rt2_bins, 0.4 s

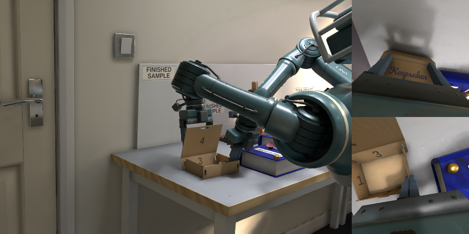R 388 74 34, 34 -4 -94, -8 -100 1, 1. L 493 136 75, -20 1 -98, -8 -100 0, 94. Base. Camera -401 1024 404, 74 -65 -19, -65 -76 5

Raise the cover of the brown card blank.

0 133 127 128 128 128 128 255 118 129 107 129 141 127 36 128 128 128
